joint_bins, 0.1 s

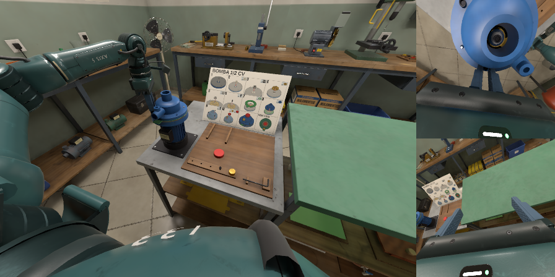R joints 104 121 -37 111 -63 93 10, 214 -502 483, 86 4 -50, -3 -99 -14, 110. L joints 107 61 -100 79 -82 96 -43, 501 417 212, 0 -2 -100, -87 -48 1, 13. Torso joints 323. Base. Head 20 42. Camera 107 29 497, 69 26 -68, 35 -94 0

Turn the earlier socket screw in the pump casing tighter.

128 128 128 128 128 128 128 255 128 128 128 128 128 128 128 0 128 128 128 128 128 128
